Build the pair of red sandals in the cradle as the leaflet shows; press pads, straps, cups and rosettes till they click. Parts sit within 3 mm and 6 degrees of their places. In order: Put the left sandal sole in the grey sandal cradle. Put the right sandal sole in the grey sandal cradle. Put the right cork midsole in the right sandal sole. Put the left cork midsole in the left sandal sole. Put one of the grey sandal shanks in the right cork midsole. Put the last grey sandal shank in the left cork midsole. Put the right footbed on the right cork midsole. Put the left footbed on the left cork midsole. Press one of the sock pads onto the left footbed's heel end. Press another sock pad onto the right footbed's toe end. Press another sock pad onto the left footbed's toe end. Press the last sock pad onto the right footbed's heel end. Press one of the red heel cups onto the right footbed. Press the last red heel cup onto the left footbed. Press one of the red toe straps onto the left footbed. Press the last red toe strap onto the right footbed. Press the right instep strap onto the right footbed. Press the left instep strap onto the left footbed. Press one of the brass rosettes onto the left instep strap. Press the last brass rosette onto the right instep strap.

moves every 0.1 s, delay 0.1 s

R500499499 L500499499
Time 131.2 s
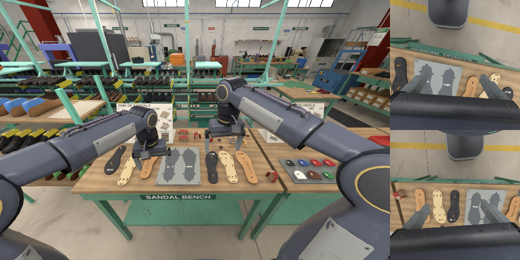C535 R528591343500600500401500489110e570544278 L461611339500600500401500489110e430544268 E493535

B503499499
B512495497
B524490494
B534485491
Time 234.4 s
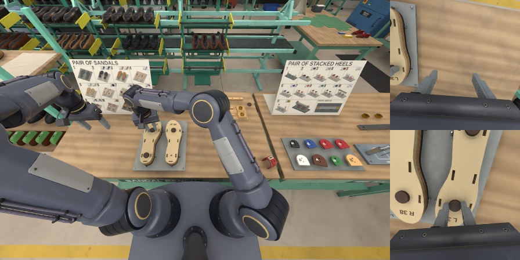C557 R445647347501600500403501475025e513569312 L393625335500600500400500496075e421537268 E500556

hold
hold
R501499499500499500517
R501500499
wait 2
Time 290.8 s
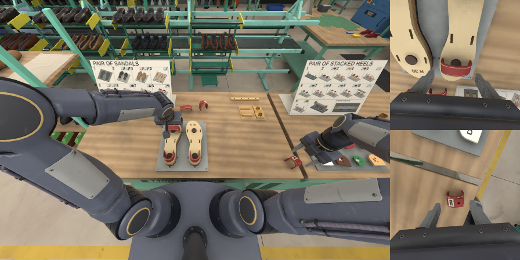C557 R618639303500600500536500407062e581536250 L473637349500595530400500500088e435536279 E500556

L514501542491497500500
L515506547490496499500
L516508547490496499500
L515508546490496499500
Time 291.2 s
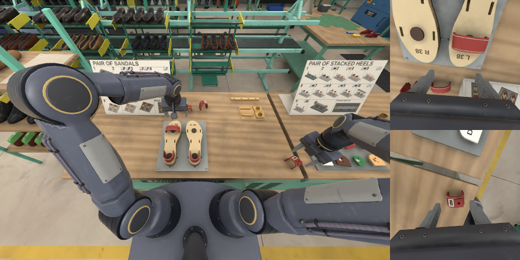C557 R618639303500600500536500407062e580536250 L479637366499598518400500496088e443542297 E500556

L515508545491496499500
L513509538493497499500
L510509530495497499500
L506506521
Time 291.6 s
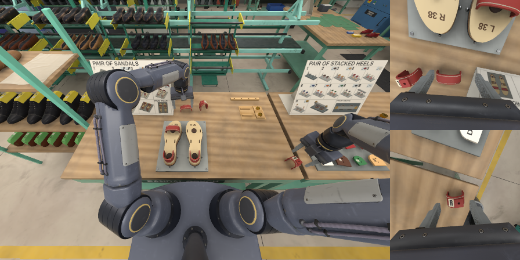C557 R618639303500600500536500407062e580536249 L486642385499600502400500490088e453558316 E500556

L503505513500499500500
L501503506500500500500
L500502503
hold
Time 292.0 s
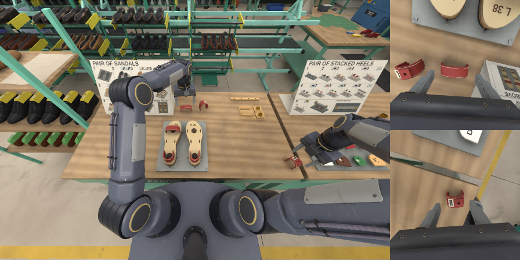C557 R618639303500600500536500407062e580536249 L488644392500600500401500488088e457566322 E500556

hold
hold
L500503499500499500500
L500507499
L499514499501499499500
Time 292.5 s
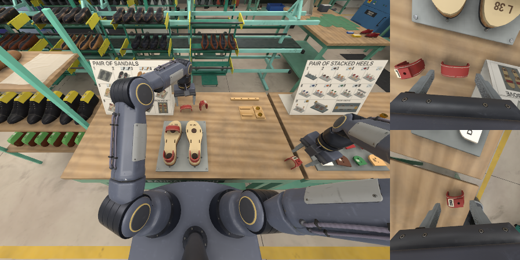C557 R618639303500600500536500407062e580536250 L488645392500600500401500488088e457566323 E500556

L499519499
L499517499
L499513499
L499510499
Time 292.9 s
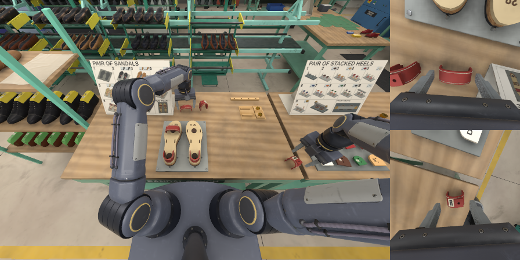C557 R618639303500600500536500407062e580536250 L488652392500600500401500487088e457568324 E500556

L499507499
L499503499
hold
hold
